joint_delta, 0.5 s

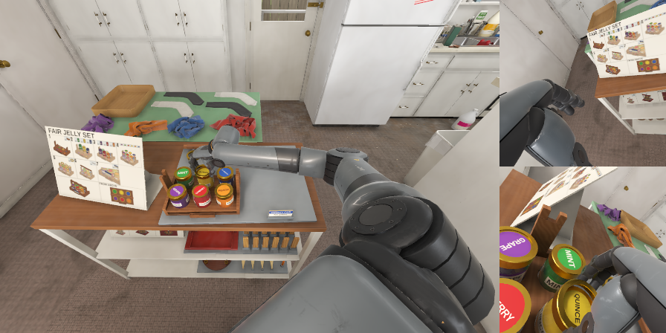R joints 37 53 -50 94 52 -43 21, 654 -188 128, 5 8 -100, 89 44 8, 63, tips 17 7 123, 27 86 125, 6 86 124, -13 42 57. L joints -3 65 43 133 77 -103 25, 416 421 445, 0 0 -100, -100 0 0, 96, tips 17 13 122, 29 -106 123, 6 -107 125, -18 -107 121. Torso joints 737. Base. Head -35 46. Camera 116 -46 693, 57 -40 -72, -57 -82 0

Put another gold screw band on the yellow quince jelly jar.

R527483479480489454503485t502515499i500492500m500494500r500501500 B500500500 E500500
